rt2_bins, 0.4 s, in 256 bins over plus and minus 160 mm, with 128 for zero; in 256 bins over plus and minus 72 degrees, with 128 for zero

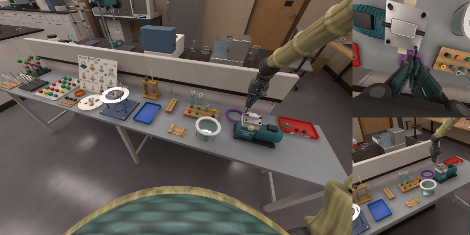R 724 -436 205, 6 -2 -100, 41 91 1, 4. Base. Head 0 46. Camera 131 -1 691, 70 0 -72, 0 -100 0

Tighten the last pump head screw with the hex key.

0 117 116 128 128 128 70 255 128 128 128 128 128
